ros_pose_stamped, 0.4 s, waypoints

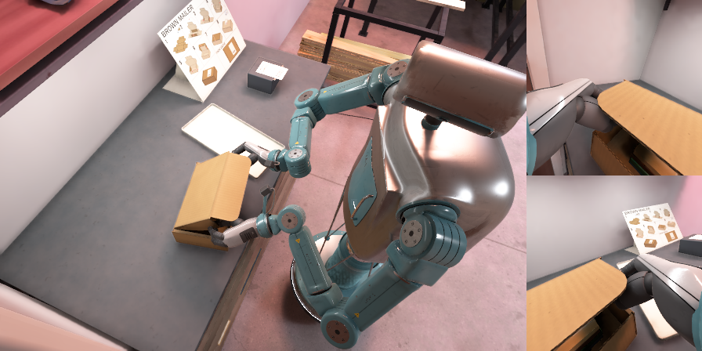R 526 -47 113, 74 32 -59, 46 -89 9, 0, tips 20 41 122, 21 57 126, 4 51 122. L 532 167 113, 72 -37 -59, -52 -85 -10, 0, tips 23 -43 123, 20 -58 126, 4 -50 124. Base. Camera 397 540 957, 2 -56 -83, -99 -12 5
right_pose: {position: {x: 0.5255, y: -0.0465, z: 0.1130}, orientation: {x: -0.861, y: -0.230, z: -0.449, w: 0.067}}
right_gripper: {position: 0.0000}
right_thumb: {thumb_x: 0.0195, thumb_y: 0.0412, thumb_z: 0.1224}
right_index: {index_x: 0.0213, index_y: 0.0574, index_z: 0.1260}
right_middle: {middle_x: 0.0039, middle_y: 0.0512, middle_z: 0.1220}
left_pose: {position: {x: 0.5320, y: 0.1675, z: 0.1132}, orientation: {x: 0.852, y: -0.262, z: 0.446, w: 0.080}}
left_gripper: {position: 0.0000}
left_thumb: {thumb_x: 0.0227, thumb_y: -0.0426, thumb_z: 0.1225}
left_index: {index_x: 0.0196, index_y: -0.0581, index_z: 0.1262}
left_middle: {middle_x: 0.0038, middle_y: -0.0496, middle_z: 0.1237}
base: {forward: 0.0000, left: 0.0000, turn_left: 0.000}

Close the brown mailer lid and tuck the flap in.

right_pose: {position: {x: 0.5245, y: -0.0521, z: 0.1079}, orientation: {x: -0.860, y: -0.239, z: -0.445, w: 0.072}}
right_thumb: {thumb_x: 0.0163, thumb_y: 0.0649, thumb_z: 0.1111}
right_index: {index_x: 0.0183, index_y: 0.0273, index_z: 0.1100}
right_middle: {middle_x: 0.0049, middle_y: 0.0499, middle_z: 0.1218}
left_pose: {position: {x: 0.5319, y: 0.1748, z: 0.1081}, orientation: {x: 0.851, y: -0.270, z: 0.441, w: 0.090}}
left_gripper: {position: 0.0030}
left_thumb: {thumb_x: 0.0233, thumb_y: -0.0383, thumb_z: 0.1230}
left_index: {index_x: 0.0220, index_y: -0.0615, index_z: 0.1264}
left_middle: {middle_x: 0.0024, middle_y: -0.0518, middle_z: 0.1238}
